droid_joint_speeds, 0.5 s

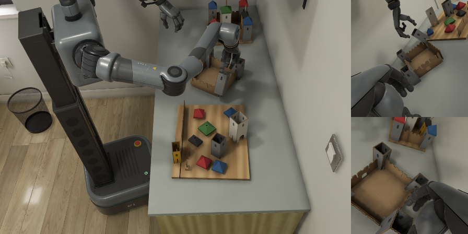R joints 66 47 -62 83 79 -75 8, 636 -143 174, -31 -23 -92, 70 60 -39, 60, tips 17 9 124, 27 86 125, 6 86 125, -13 40 67. L joints 37 96 -51 132 86 -36 1, 488 231 192, 1 0 -100, -67 74 0, 45, tips 17 -16 123, 26 -78 124, 6 -78 124, -15 -78 121. Torso joints 701. Base. Camera 155 -1202 1232, 13 63 -77, 95 -29 -8

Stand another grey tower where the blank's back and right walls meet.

[-0.09, 0.01, -0.01, 0.02, -0.01, 0.07, -0.10, 0.40, 0.000, -0.002, 0.000, 0.000, -0.002, 0.000, 0.000, -0.004, 0.000, 0.001, 0.000, 0.001, 0.00, 0.00, 0.00, 0.00, 0.00, 0.00, 0.00, 0.53, 0.000, 0.000, 0.000, 0.000, 0.000, 0.000, 0.000, 0.000, 0.000, 0.000, 0.000, 0.000, 0.000, 0.000, 0.000, 0.000]
